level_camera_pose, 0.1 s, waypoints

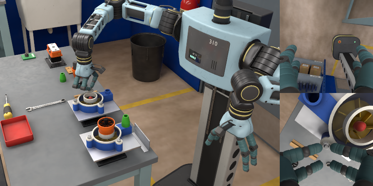R -204 740 1164, 1 100 0, -37 0 -93, 12, tips 19 -14 109, 19 14 109, -19 14 109, -19 -14 109. L 280 637 691, 0 100 0, -64 0 77, 112, tips 19 66 131, 19 -66 131, -19 -66 131, -19 66 131. Base. Camera 1682, 2 54 84, 100 -3 0
R449685541501600500463500407012t500500500i500500500m500500500r500500500 L570659423500600500436500577112t500500500i500500500m500500500r500500500 B500500500

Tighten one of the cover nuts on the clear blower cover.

R449685538500600500536500407011 B501500500
